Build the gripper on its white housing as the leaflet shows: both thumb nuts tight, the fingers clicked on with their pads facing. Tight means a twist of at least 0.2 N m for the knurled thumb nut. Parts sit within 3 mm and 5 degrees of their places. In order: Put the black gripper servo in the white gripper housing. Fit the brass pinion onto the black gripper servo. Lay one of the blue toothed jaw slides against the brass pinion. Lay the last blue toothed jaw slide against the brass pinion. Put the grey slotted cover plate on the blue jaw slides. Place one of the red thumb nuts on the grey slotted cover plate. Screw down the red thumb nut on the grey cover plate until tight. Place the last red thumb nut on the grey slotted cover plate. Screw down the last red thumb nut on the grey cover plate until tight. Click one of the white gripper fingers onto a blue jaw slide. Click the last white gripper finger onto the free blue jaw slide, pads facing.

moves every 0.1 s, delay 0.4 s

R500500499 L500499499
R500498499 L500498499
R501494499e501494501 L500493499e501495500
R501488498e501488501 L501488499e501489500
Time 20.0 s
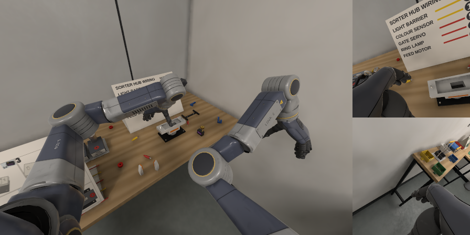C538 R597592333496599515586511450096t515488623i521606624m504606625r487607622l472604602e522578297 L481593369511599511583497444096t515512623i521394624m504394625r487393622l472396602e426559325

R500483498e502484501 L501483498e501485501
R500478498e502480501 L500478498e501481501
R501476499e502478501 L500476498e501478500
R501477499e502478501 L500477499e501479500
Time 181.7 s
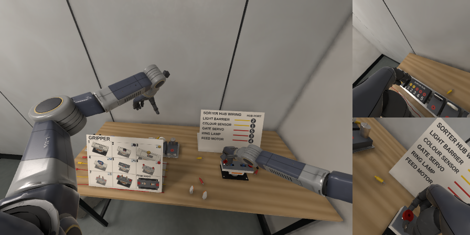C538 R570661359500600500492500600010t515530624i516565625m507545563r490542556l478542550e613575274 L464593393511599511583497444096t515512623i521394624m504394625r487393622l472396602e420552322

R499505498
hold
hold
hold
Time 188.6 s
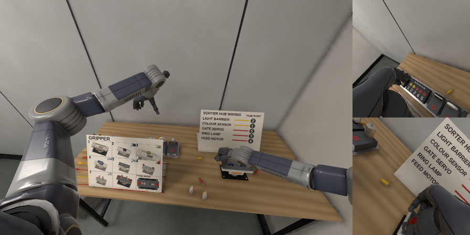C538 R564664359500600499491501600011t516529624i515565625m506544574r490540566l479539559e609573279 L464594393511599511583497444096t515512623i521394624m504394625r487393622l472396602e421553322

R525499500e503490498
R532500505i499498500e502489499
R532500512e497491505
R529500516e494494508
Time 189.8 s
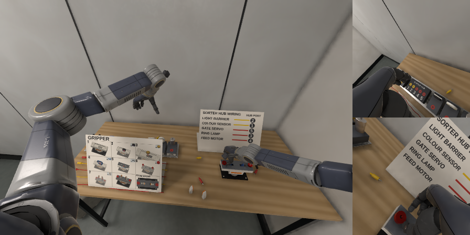C538 R572664363501600499491501600013t509526624i515565625m506544574r490540566l479539559e608569281 L464593393511599511583497444096t515512623i521394624m504394625r487393622l472396602e420552321

R500500483t501502500e508499491
R506499483e510500488
R514500488e507497492
R521500494t499499500
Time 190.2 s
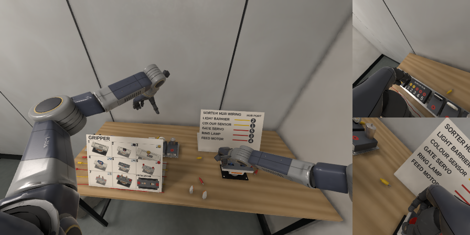C538 R564664359500600499491500600011t516529624i515565626m506544574r490540566l479539559e608570280 L464593393511599511583497444096t515512623i521394624m504394625r487393622l472396602e421552322

R526500500
R532500505i499498499e504496495
R532501511i497497499e500502500
R525502513i497490498e496503505
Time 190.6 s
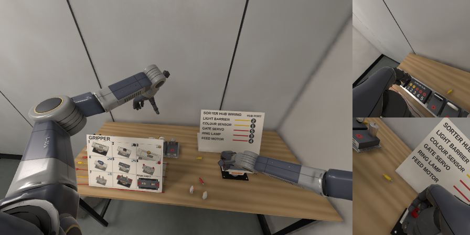C538 R567664354498600500490500600012t515529625i517567626m506544574r490540566l479539559e612570276 L464593393511599511583497444096t515512623i521394624m504394625r487393622l472396602e421552322

R504500514i499493499e491504511
R495498514i500499500e489502513
R493497508
R496498503i500501500
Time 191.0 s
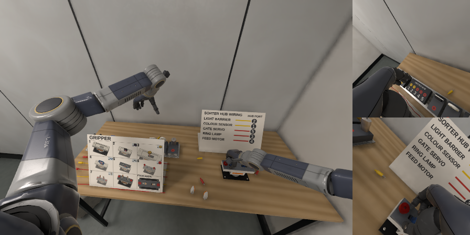C538 R577665358500600499491501600012t515528625i515566625m506543574r490540566l479539559e613569276 L464593393511599511583497444096t515512623i521394624m504394625r487393622l472396602e421552321

R499499500
hold
R499500498
R490499499
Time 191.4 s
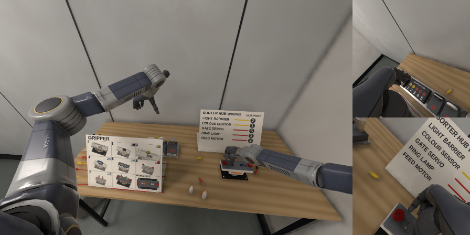C538 R575664363500600499491501600011t515528625i515565625m506543574r490540566l479539559e610570279 L464593393511599511583497444096t515512623i521394624m504394625r487393622l472396602e421552321

R480499500
R475499497
R472499493t507503500
R477499489t510507500e497503503
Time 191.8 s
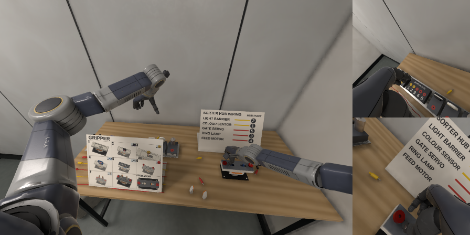C538 R573664363500600499491501600012t514528625i515565625m506544574r490540566l479539559e609570280 L463593393511599511583497444096t515512623i521394624m504394625r487393622l472396602e420552322

R489499486t509510499
R500500483t502502499
R507500483t499500500
R515499488t498498500
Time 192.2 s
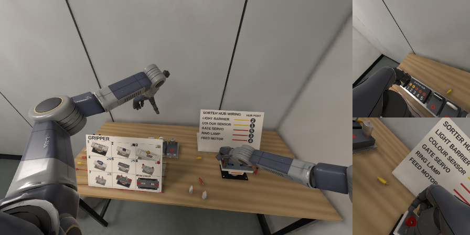C538 R564664361500600499491500600013t514527625i515565625m506544574r490540566l479539559e608572281 L464593393511599511583497444096t515512623i521394624m504394625r487393622l472396602e420552322

R521500494
R525500501e502490499
R531500505i499499500e499487503
R532500511i497498499e497492505
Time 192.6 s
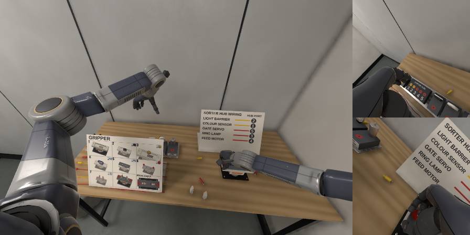C538 R567664355499600500491500600011t516529624i516565625m506544574r490540566l479539559e612572276 L464593393511599511583497444096t515512623i521394624m504394625r487393622l472396602e420552322

R524501513i497489498e496501505
R503500514e494510506
R493499514i500499500
R484499509
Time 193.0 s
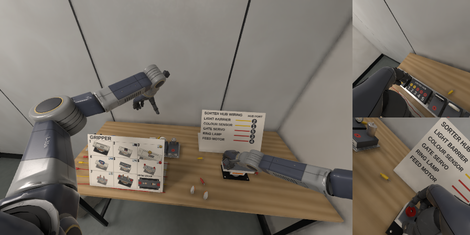C538 R577664357500600499491501600014t515528624i516570626m506544574r490540566l479539559e614568275 L464594393511599511583497444096t515512623i521394624m504394625r487393622l472396602e422553321

R477499503
R475499498
R473499494t506503500
R479498489t510509500e498503502
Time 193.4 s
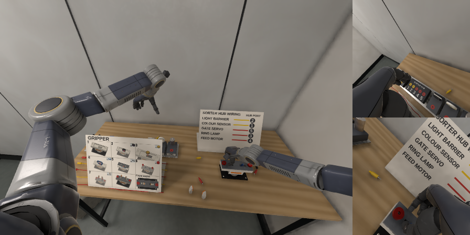C538 R573664363500600499491501600012t515528624i515565625m506543574r490540566l479539559e609571279 L463593393511599511583497444096t515512623i521394624m504394625r487393622l472396602e420552322

R491499485t506509499e503499497
R500500483t501502500e507500492
R506500483
R514500488t499499500
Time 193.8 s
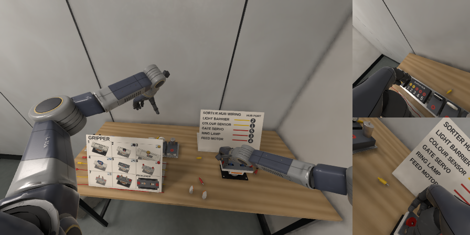C538 R564664361500600499491501600013t515527625i515565625m506543574r490540566l479539559e608573281 L463593393511599511583497444096t515512623i521394624m504394625r487393622l472396602e420552322

R521500494t499499500
R525500500
R531500506
R532500512e496489507
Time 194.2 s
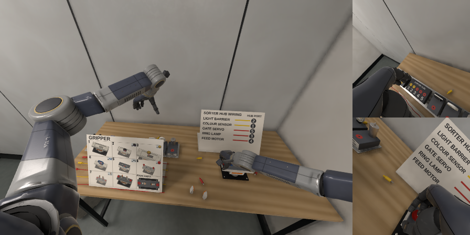C538 R567664355499600500491500600011t516529624i516565625m506543574r490540566l479539559e612573276 L464593393511599511583497444096t515512623i521394624m504394625r487393622l472396602e421552322

R531500517
R515501515i497490498
R496499513i499497499
R484498508i500499500
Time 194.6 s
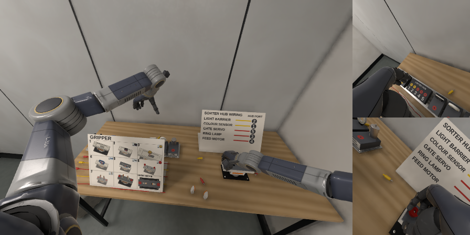C538 R574664357499600500489500599016t515528624i518574627m506543574r490540566l479539559e615569276 L464593394512599511583497444096t515512623i521394624m504394625r487393622l472396602e423552322

R476498503
R474499498i500501500e492503508
R473499494e493503507
R479499490t509508500e499503500
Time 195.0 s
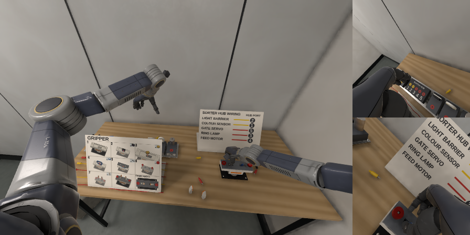C538 R573664363499600499491501600011t515528624i515565625m506543574r490540566l479539559e608569280 L463593393511599511583497444096t515512623i521394624m504394625r487393622l472396602e419552322

R491499486t506508499e505503494
R500500482t502502499e508503491
R506500483t499500500e509499490
R515499488
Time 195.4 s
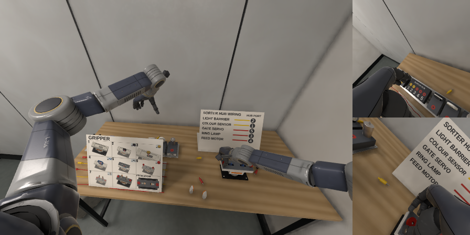C538 R565665361500600500491500600013t514527625i515565625m506544574r490540566l479539559e607571282 L464593393511599511583497444096t515512623i521394624m504394625r487393622l472396602e420553322

R521500494
R525500500
R532500505i499498500e502495498
R532501512i496496500e500501500
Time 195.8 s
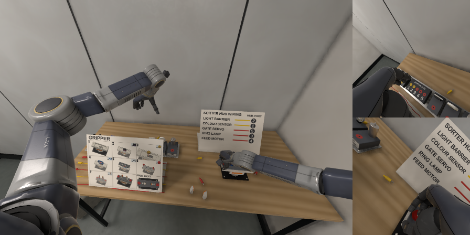C538 R567664355499600500491500600011t515529624i516566625m506544574r490540566l479539559e612570277 L464593393511599511583497444096t515512623i521394624m504394625r487393622l472396602e421552322

R524502513i496488498
R503500514
R494498514i500499499
R483498509i500501500
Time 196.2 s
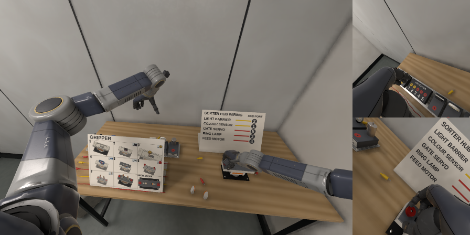C538 R577664357500600499491501600013t515528624i516570626m506544574r490540566l479539559e614569275 L464594393511599511583497444096t515512623i521394624m504394625r487393622l472396602e422552321

R477498503
R475499498t501500500
R474499494t507503500i500501500e493504507
R478499489t510508499e497502503
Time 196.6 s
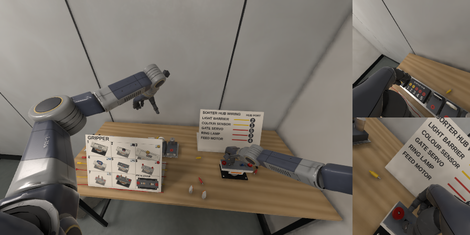C538 R573664363500600499491501600011t514528625i515564625m506544574r490540566l479539559e609570280 L463593393511599511583497444096t515512623i521394624m504394625r487393622l472396602e420552322

R489499485t509510499
R499500482t502503499
R506500484t500499500
R514500489t498498500
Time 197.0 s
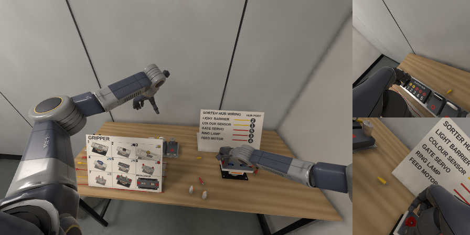C537 R565664361500600500491500600013t514527625i515565625m506544574r490540566l479539559e607571281 L463593393511599511583497444096t515512623i521394624m504394625r487393622l472396602e420552322

R521499494
R525499500e504489496
R531500505i499498500e501488500
R532500511e499496502
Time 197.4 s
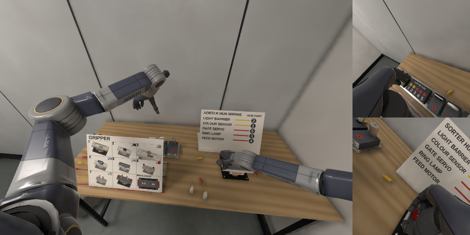C538 R567664355499600500491500600011t516529624i516565625m506544574r490540566l479539559e612572276 L464593393511599511583497444096t515512623i521394624m504394625r487393622l472396602e421552322

R522501512i498488498e497505503
R503500514i499494499
R493499514i499499499
R483499509i499501500
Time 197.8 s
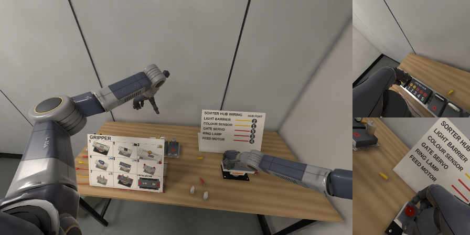C538 R577664357500600499491501600014t515528624i516569626m506544574r490540566l479539559e614569275 L464593393511599511583497444096t515512623i521394624m504394625r487393622l472396602e422552321

R477499503
R475499498
R473499494t506503500
R479498489t509509500e498502502
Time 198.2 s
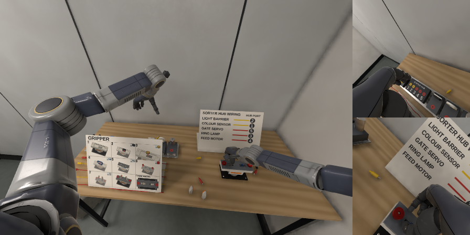C538 R573665363500600499491501600012t515528624i515564625m506544574r490540566l479539559e609571279 L463593393511599511583497444096t515512623i521394624m504394625r487393622l472396602e420553322

R490499485t507510499
R500500483t501503500
R507500483t500499500
R515499488t498498500
